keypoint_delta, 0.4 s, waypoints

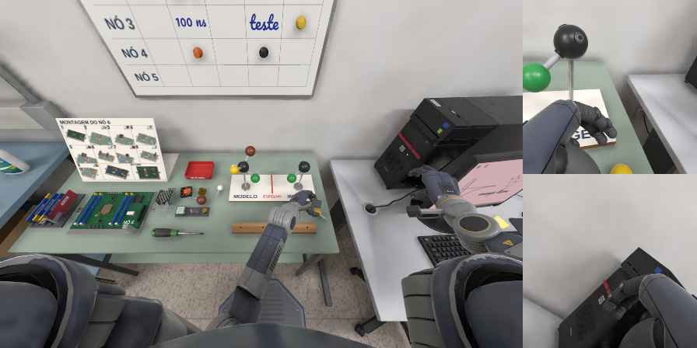R 514 489 327, 23 83 51, 14 -54 83, 53, tips 15 13 124, 24 81 125, 6 81 125, -10 41 66, -21 39 59. L 212 633 320, 70 71 1, 4 -3 -100, 53, tips 15 -13 124, 24 -81 126, 6 -82 126, -10 -40 66, -21 -40 59. Base. Head 0 53. Camera 1513, 0 80 61, 100 0 0

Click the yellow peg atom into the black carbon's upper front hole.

R500500500501498504500503496i500500500r500500499l500500500 L517546499501499510500499492t500494500i500504499m500505499l500500500 B500500500
